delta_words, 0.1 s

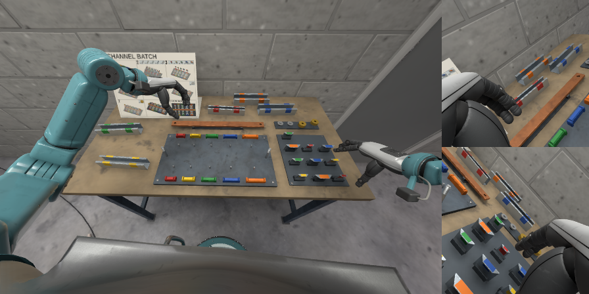R 405 413 227, -3 99 14, -18 -14 97, 96, tips 15 -12 123, 21 106 124, 4 106 125. L -134 326 397, 35 93 -7, -37 7 -93, 52, tips 15 -14 124, 21 -81 125, 4 -80 125. Base. Head 5 54. Camera 548, 0 81 59, 100 0 0

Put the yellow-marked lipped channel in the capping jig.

R right 0 L left 51 down 30 near 5 ccw 4 tipleft 1 close 1t500500500i500501499m500500500
